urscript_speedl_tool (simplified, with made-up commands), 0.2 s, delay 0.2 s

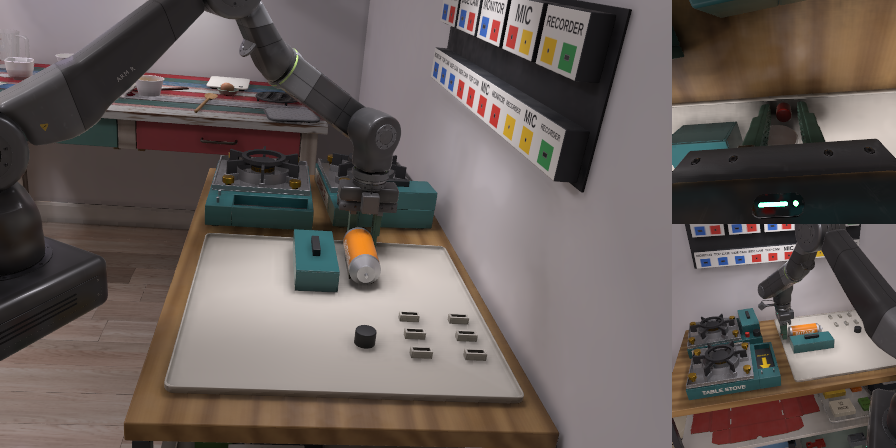R 102 512 1143, 0 100 0, 100 0 9, 32. Base. Camera 532, 4 39 92, 100 -10 0

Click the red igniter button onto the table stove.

speedl(in_tool([0.001, -0.004, -0.022, 0.00, 0.00, 0.00]), a=5)
rq_move(255)
set_base([0.000, 0.000, 0.00])
